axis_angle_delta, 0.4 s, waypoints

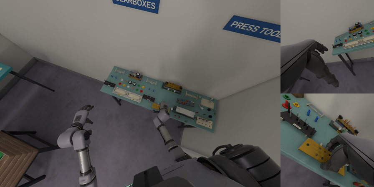R 338 -278 18, 0 0 -100, 76 -65 0, 44, tips 14 16 124, 23 75 126, 5 76 126, -12 42 56, -28 39 51. L 435 276 231, 21 -9 -97, -94 24 -23, 96, tips 15 12 123, 26 -105 124, 5 -106 125, -16 -106 122, -40 -102 103. Base. Camera 212 -19 933, 34 -13 -93, -35 -94 0

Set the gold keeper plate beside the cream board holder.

right position: -0.1 0.3 0.0; rotation: 0.99 0.12 0.06 0.1; gripper: 5.2; thumb: 0.0 -0.4 0.0; index: 0.0 0.5 0.0; middle: 0.0 0.5 0.0; ring: 0.0 -0.1 0.1; little: 0.0 0.0 0.2
left position: 0.0 0.0 0.0
base: 0.0 0.0 0.0
